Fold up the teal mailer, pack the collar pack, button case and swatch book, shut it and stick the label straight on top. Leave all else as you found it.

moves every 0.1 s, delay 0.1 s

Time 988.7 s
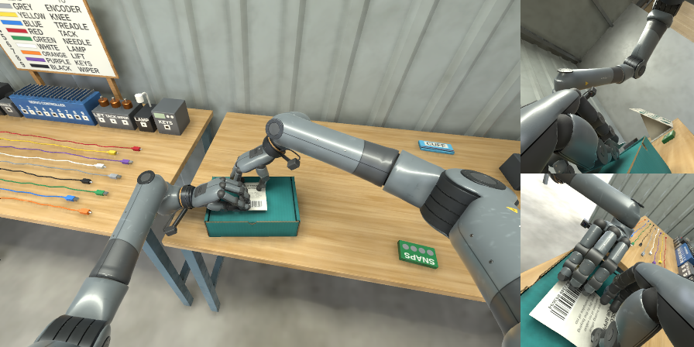C546 R492633366498600495400498499033t517522623i526572624m506571624r485572621e576573306 L489630347588547498453588501001t516466624i524450625m506447624r487449621e425616266 E500546

Rt500499501 Lt501506499i501489500
Rm500502501 Li500497499
hold
Rt499497500
hold
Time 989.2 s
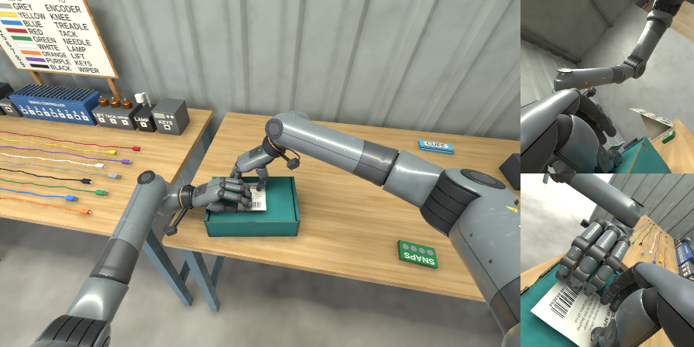C546 R492633366498600495400498500033t518523624i526572625m506572624r485572621e576573306 L489630347588547498453588501018t517472623i525438624m506439624r486438621e425616266 E500546

Lt501500500
Lt500499500
Rt498497500
Rt498497501
Lt500499500
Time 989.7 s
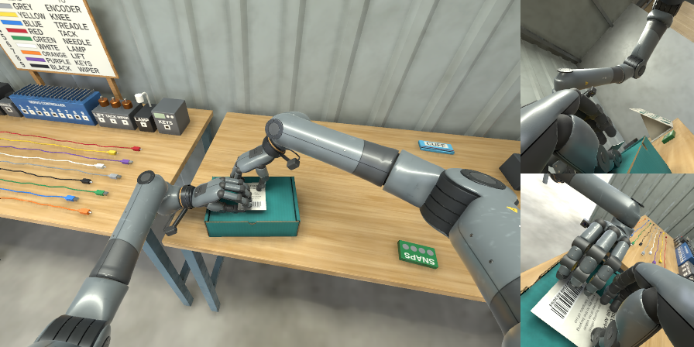C546 R492633366498600495400498500033t517522623i526572625m506572624r485572621e576573306 L489630347588547498453588501017t517472623i525438624m506439624r486438621e425616266 E500546

Rt498497501m500503502 L499500499
Rm500503501 L497500496
Rt499496500 L495500493t500498500
L495500491
L494500491t500497500
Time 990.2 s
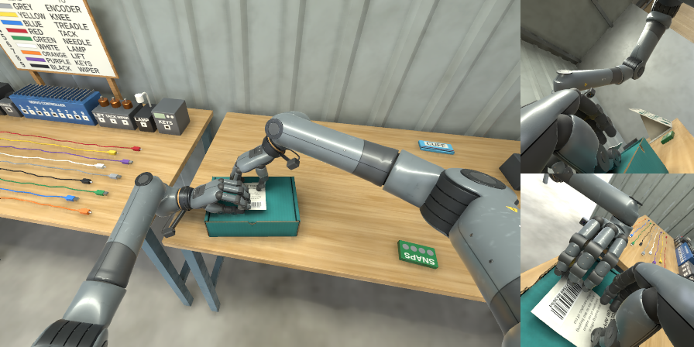C546 R492633366498600495400498500034t517522624i526572625m506572625r485572621e576573307 L488630346588547498453588501016t517471623i525438624m506439624r486438621e424617265 E500546

L491497493
L487494494e489499493
L482491495
Rt499496500 L476489497500499500500
L467486498500494500500
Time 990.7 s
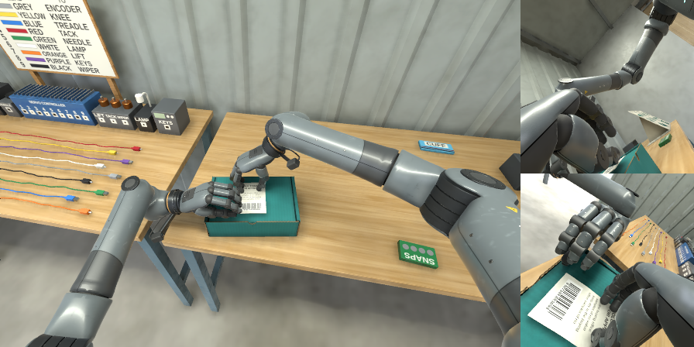C546 R492633366498600495400498500034t517522623i526572625m506572625r485572621e576573306 L482628341588547499453588501013t517468623i525438624m506439624r486438621e420617260 E500546

L459484499500489500500
Rt499496501 L453484500499486500500
Rt499497501 L451483500500485500500
L451483501500484500500
L457485501500486499500e487496478
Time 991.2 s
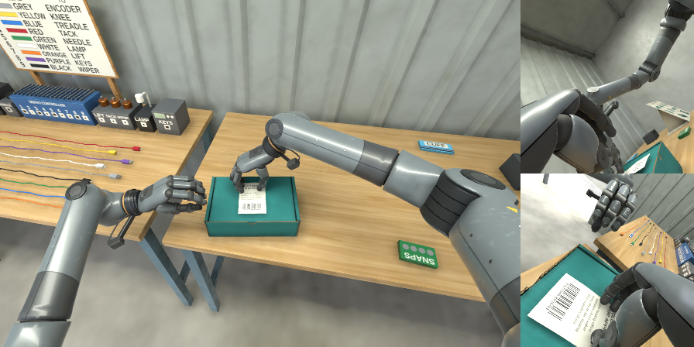C546 R492633366498600495400498499035t516520624i526572625m506572625r485572621e576573307 L459619341586547517453588491013t517468623i525438624m506439624r486438621e411617248 E500546

R502505500 L474491501500492499500
Rt499498500
Rt500498500
L501501501500500500500
hold
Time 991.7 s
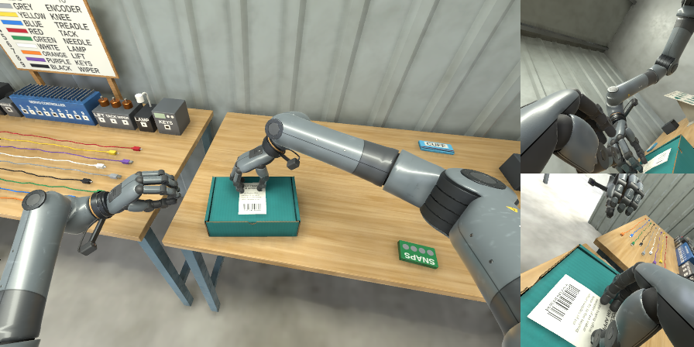C546 R492633366498600495400498499035t516521624i526572625m506573625r485572621e576573306 L447615342584547528456588485013t517468623i525438624m506439624r486438621e408615242 E500546

R502503501
R502495503
R501490506t500499500m500501501
R500495508t500501500m500499500 L501500500
R500504508t501502500m500498499
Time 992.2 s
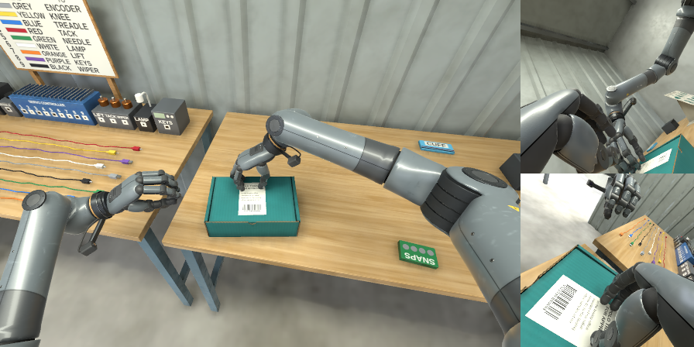C546 R492631367498600495400498500038t516519624i526572625m506575626r485572621e575572306 L447615342584547528456588485013t517468623i525438624m506439624r486438621e408615241 E500546

R500509505m500498499
R500508502 L500500500
R501505500t500501500
R501503499
R501495496
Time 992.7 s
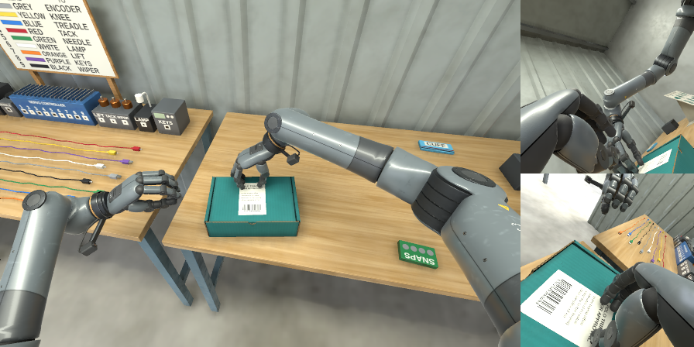C546 R492633369498600495400498499035t517521624i526572625m506573625r485572621e573573307 L447615342584547528456588485013t517468623i525438624m506439624r486438621e408616242 E500546

R500489491e512494498
R500490481e518494496
R500496472e521498493
R501504475
R501509483
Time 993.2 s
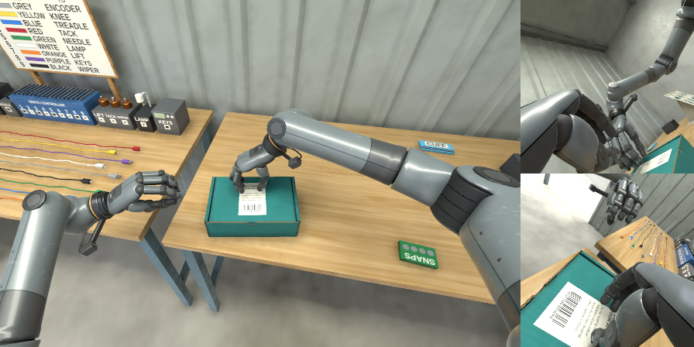C546 R492630361498600495400498500034t517521624i526572625m506572625r485572621e580571305 L447615342584547528456588485013t517468623i525438624m506439624r486438621e408616241 E500546

R500511492
R500509498
hold
R500501499
R500494495
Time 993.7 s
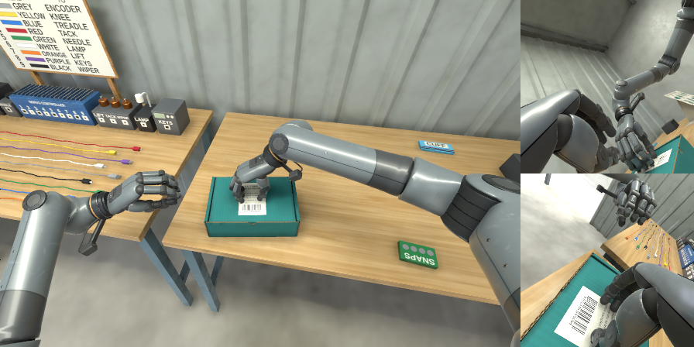C546 R492633357498600495400498500034t516521624i526572625m506572624r485572621e583573304 L447615342584547528456588485013t517468623i525438624m506439624r486438621e408616241 E500546

R500488490
R500493485
R500504483
R500510489
R500509497
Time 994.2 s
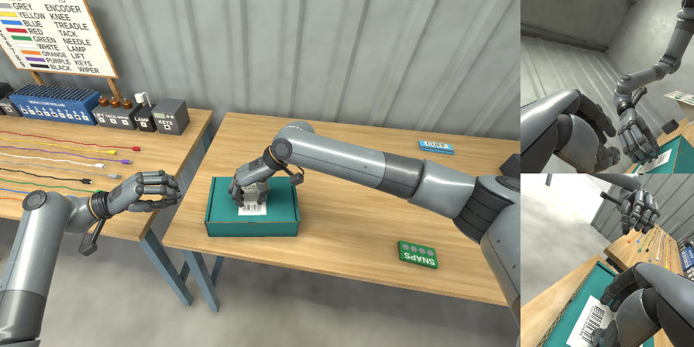C546 R492632351498600495400498500034t517521624i526572625m506572625r485572621e586573302 L447615342584547528456588485013t517468623i525438624m506439624r486438621e408616241 E500546

R500505500
hold
hold
R500503500
R500504500
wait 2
R501490500t500494499i501506500m500507500r499506500
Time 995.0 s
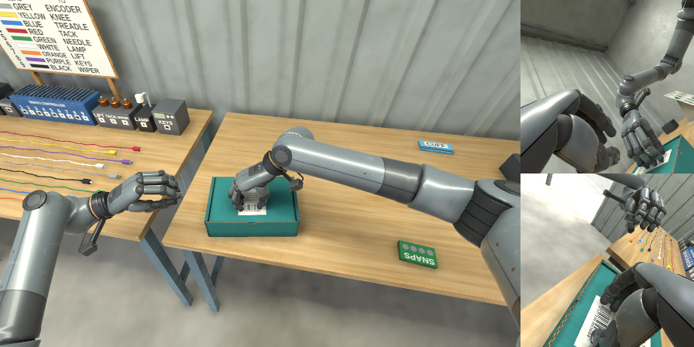C546 R492634350498600495400498500034t517521624i526572625m506572624r485572621e586574302 L447615342584547528456588485013t517468623i525438624m506439624r486438621e408616242 E500546

R502476500t500487499i501511500m500513500r499511500e505488502
R508469501500502501500t500486500i501513500m500514500r499513500e512483499
R517471501501505501500t500491500m500508500
R532478503501510501500t500497500
R544486504501513501500i500501500
